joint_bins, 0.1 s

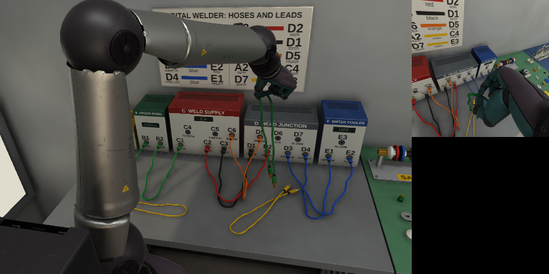R joints 39 11 9 94 12 33 17, 554 -226 378, 30 28 -91, 67 -74 0, 0, tips 18 35 106, 19 51 109, 7 45 63, -10 43 56, -22 42 51. Torso joints 692. Base. Camera -269 -260 761, 83 21 -53, 21 -98 -5

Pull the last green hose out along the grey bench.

128 128 128 128 128 128 128 0 128 128 128 128 128 128 128 128 128 128 128 128 128 128 128 128 128 128 128
